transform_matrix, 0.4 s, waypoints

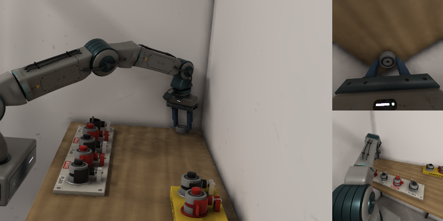R 667 432 30, 11 16 -98, -83 55 0, 49. Camera 534 -1403 543, 4 97 -24, 100 -2 8
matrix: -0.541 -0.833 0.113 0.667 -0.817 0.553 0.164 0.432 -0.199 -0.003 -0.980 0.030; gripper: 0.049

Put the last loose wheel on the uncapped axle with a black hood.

matrix: -0.542 -0.833 0.113 0.537 -0.816 0.553 0.165 0.386 -0.200 -0.003 -0.980 0.077; gripper: 0.043
